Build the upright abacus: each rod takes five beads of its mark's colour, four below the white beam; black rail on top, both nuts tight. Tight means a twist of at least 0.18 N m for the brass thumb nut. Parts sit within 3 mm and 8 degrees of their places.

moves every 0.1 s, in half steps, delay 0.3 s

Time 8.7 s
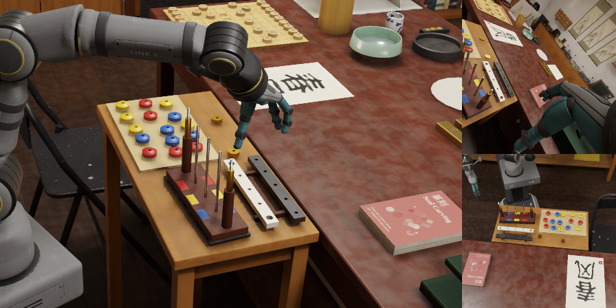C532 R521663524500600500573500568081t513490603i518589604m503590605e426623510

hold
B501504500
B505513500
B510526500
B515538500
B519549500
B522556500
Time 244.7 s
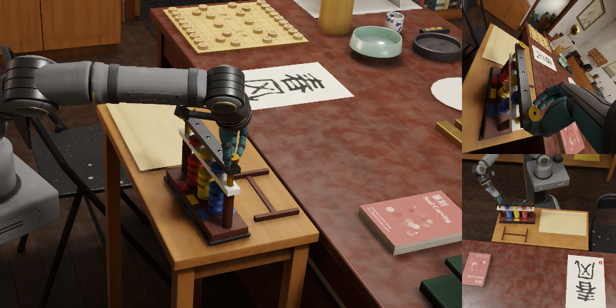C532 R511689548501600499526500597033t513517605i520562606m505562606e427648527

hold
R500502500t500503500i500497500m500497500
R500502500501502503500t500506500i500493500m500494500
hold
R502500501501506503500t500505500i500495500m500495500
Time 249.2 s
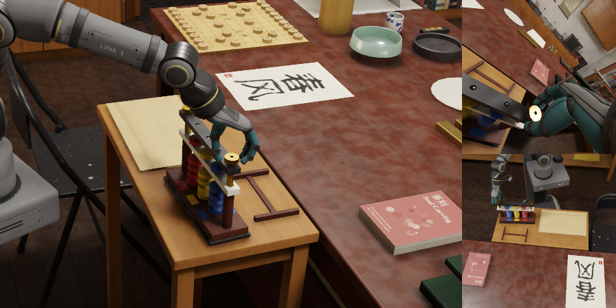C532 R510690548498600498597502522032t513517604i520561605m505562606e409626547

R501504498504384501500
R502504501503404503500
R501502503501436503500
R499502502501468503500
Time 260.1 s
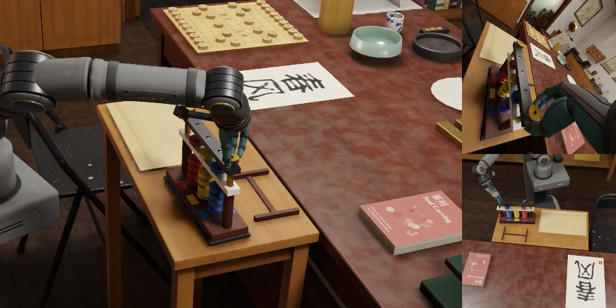C532 R511690548500600499529501596032t512517604i520561605m506562606e426647528

R500498500500500500500
hold
Rt501505500i500495500m500494499
R501498503
R501498504501502498500t500505500i500495500m500494500
Rt500504500i499500500m499500500
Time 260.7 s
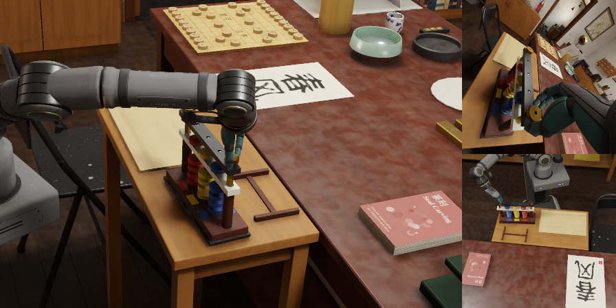C532 R510690548500600500518500598032t512517604i520561605m506562606e432652530

R499498502500512500500t500505499i499498499m500498499
R500500500500526500500t501511497i499495499m500495498
R498500499500548500500t502516495i499492498m500493497
R498500499500570500500
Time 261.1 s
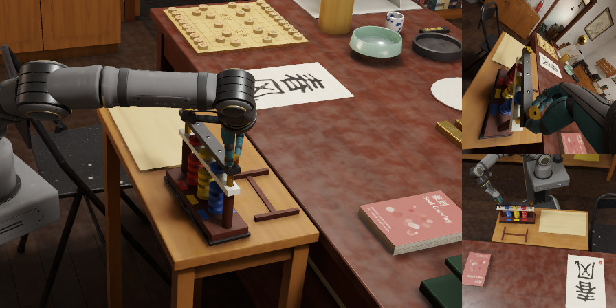C532 R511690548500600500519500598024t513521605i520557605m505557606e431651529

R500500500500588500500t502516495i499491498m499491497e422432508
R500500500500596500500t502517495i499490498
R500498500500596500500
R502496501500596500500
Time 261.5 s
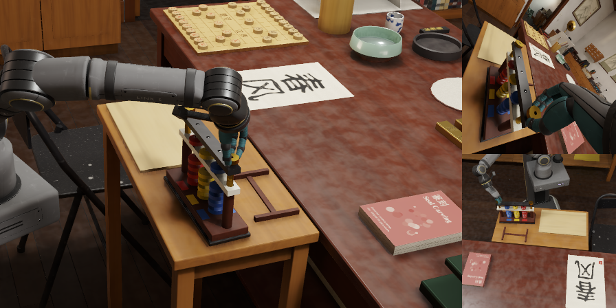C532 R510690548500600500542500591021t513523604i520556605m505557605e424645528

R501496503500596500500
R501494503498596499500
R501494503498596499500
R504494501498596499500t501516495i499492497
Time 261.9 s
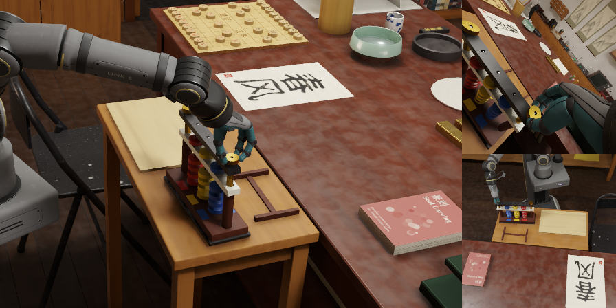C532 R510690548499600500586500552020t513523604i520556606m505556605e412632536

R504496501501596498500
R504496501501596498500t501515496m500493498
R502496501500596500500t502516495i499493498
R502498501498598499500t502517495m500492497
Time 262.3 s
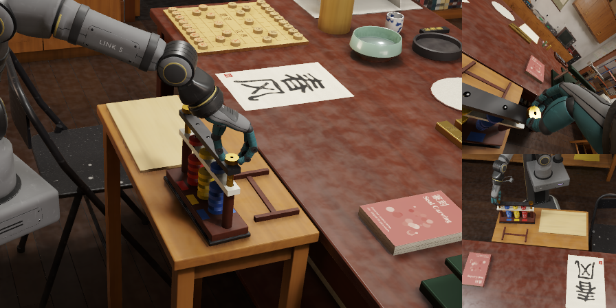C532 R511690548499600500599501488020t513523604i520555605m505556605e408625554

R499498502498598499500e549518512
R499500502498598499500
R499500502497598501500
R499500504499596502500t503516495i498493498m500492497
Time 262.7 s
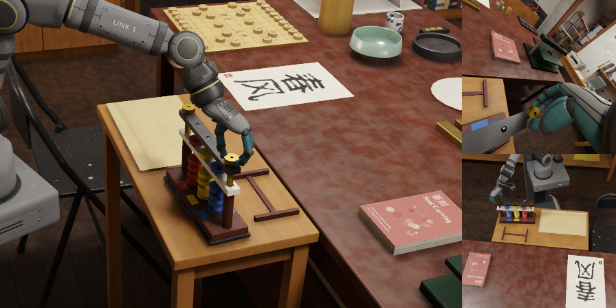C532 R511690549500600501581501441020t512523604i521555605m505556605e412625558

R499500504499596502500
R499500502499596502500
R501500503499588502500
R501500503499572502500
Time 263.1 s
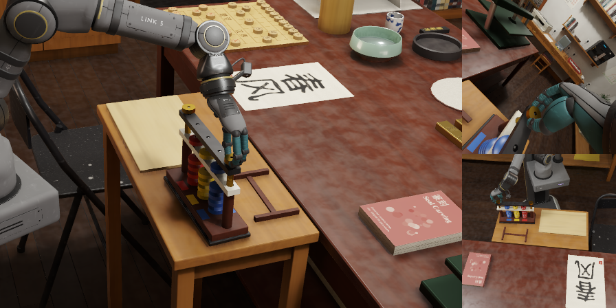C532 R511690549501600500533500406020t512523604i521555605m505556605e422630560

R499500502500534500500t501508498i499496499m500496499
R499500504500486500500t501500500i501500500m500499500
R497500503500436500500t501499500i500501500m500501500
R497500501501400503500t500498500i500501500m500501500e418428475
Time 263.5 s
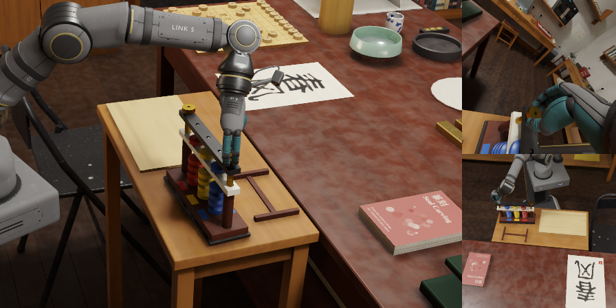C532 R511690549500600500480500402020t512523604i520555605m505557605e436641564

R499498502499380502500t499498500i499502500m500502500
R500496500500372500500t499497500i500502500m500503500
R500496500500370500500t500496500i500504500m500504500
R501496498502370501500t500497500
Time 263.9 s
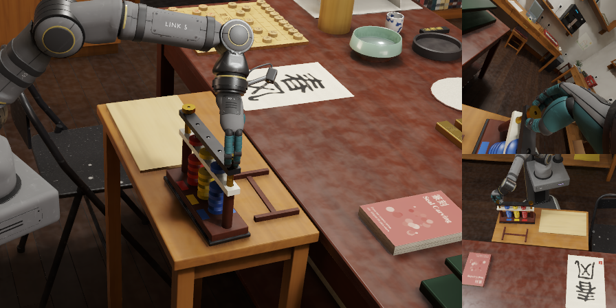C532 R511690549500600500505500400024t514521604i520558605m505558606e429635562

R503496497502372501500i500501500m500501500
R503496497503376499500
R503496497501380498500e483506442
R503498497501380498500
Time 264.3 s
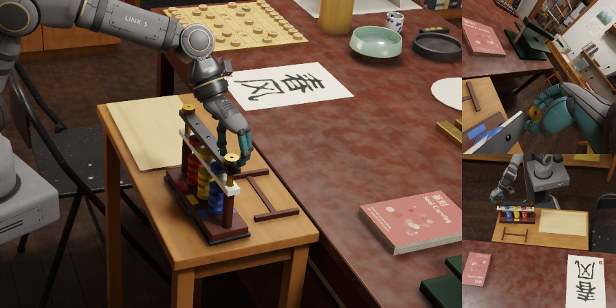C532 R510690549499600500575501434031t513518604i520561605m505562606e413626558

R503498497503378499500
R501498498504374499500i500501500
R501500498504370499500
R501502498504368499500
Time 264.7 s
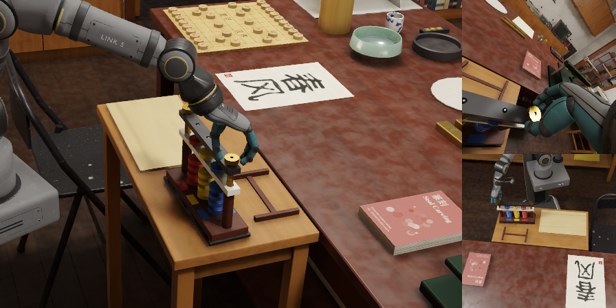C532 R510690549499600498600501503032t513517604i520561605m505562606e409626550

R501504498504374501500
R500504500502390501500
R499502502501416503500
R499500502501450503500
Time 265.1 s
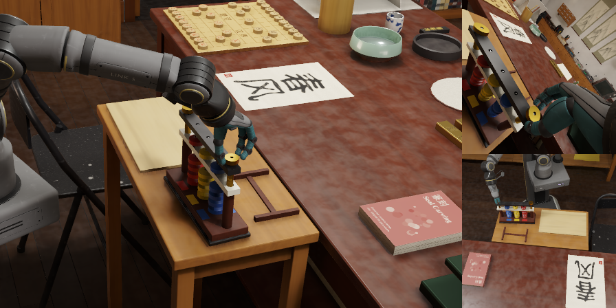C532 R510690548500600499569501573032t513517604i520562605m505562606e417637532

hold
hold
hold
hold
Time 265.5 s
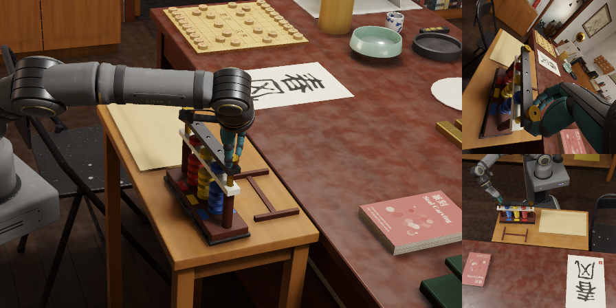C532 R511690548501600500520500598032t513517604i520562605m505562606e431650530

R501500503t500504500i500496500m500495500
R501500503500502500500t500505500i500494500m500494500
Rm500494500
R499500502500506500500t500504500i500495500m500496500
R499500502500518500500t500503499i500498499m500497498
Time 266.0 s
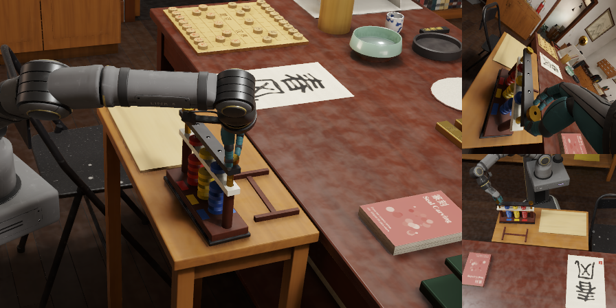C532 R510690548500600500518500598031t513518604i520561605m505561606e432651530

R498502499500536500500t501511497i499495498m500495497
R498502499500562500500t502518495i499493498m499492497
R498500499500580500500t502518495m499491497e427436499
R500500500500592500500i499492498m499490497
